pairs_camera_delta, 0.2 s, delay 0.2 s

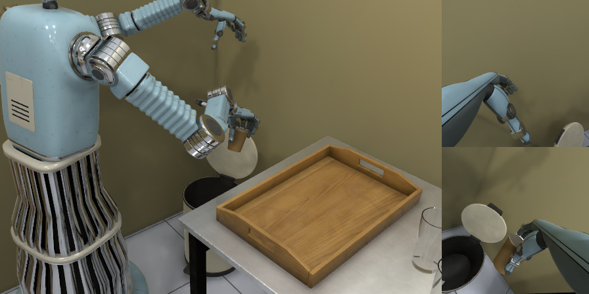R 59 -41 1836, -8 92 39, 56 -28 78, 61, tips 17 49 129, 24 126 128, 6 126 127, -11 121 122, -27 124 106. L 27 -381 1852, -1 85 53, -77 33 -55, 108, tips 16 -23 126, 25 -155 127, 6 -155 127, -11 -156 122, -28 -156 103. Camera 1600, 1 -85 -53

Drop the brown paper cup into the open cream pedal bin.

R: position x=-59 y=+36 z=+71 rotation rx=-2.9 ry=-7.4 rz=-0.9 grip=-3 thumb thumb_x=+0 thumb_y=+2 thumb_z=+0 index index_x=+0 index_y=-2 index_z=+0 middle middle_x=+0 middle_y=-1 middle_z=+0 ring ring_x=+0 ring_y=+0 ring_z=+0 little little_x=+0 little_y=+1 little_z=+0 | L: position x=+0 y=+0 z=+0
